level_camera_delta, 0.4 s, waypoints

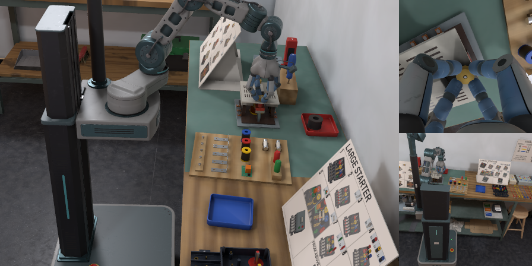R 278 895 1605, -1 100 1, -94 0 -34, 21, tips 0 -21 157, 20 0 157, 0 20 157, -20 0 157. Base. Camera 1017, 3 55 83, 100 -6 0

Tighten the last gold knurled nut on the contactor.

R500499500499534501484t500510495i485500492m500484492r516500491 B500500500
